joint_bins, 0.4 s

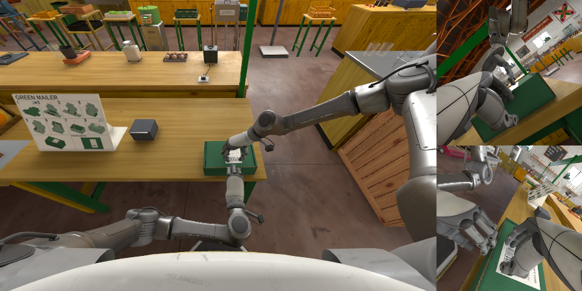R joints 85 53 -118 104 -38 17 111, 497 -75 901, -7 2 -100, 6 100 2, 40, tips 14 23 134, 25 79 136, 7 81 137, -11 79 131. L joints 22 10 -90 101 -58 -98 92, 427 -76 857, 67 2 -74, -74 -1 -67, 36, tips 14 -26 134, 25 -76 135, 6 -80 136, -11 -76 132. Torso joints 771. Base. Head 0 52. Camera 131 -2 1463, 62 0 -79, 0 -100 0

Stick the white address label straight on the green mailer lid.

138 160 131 140 130 151 120 98 128 128 128 128 128 128 127 127 127 128 128 128 117 162 136 185 130 138 101 110 128 129 128 128 127 128 129 132 128 128 126 128 128 128 128 128 128 128
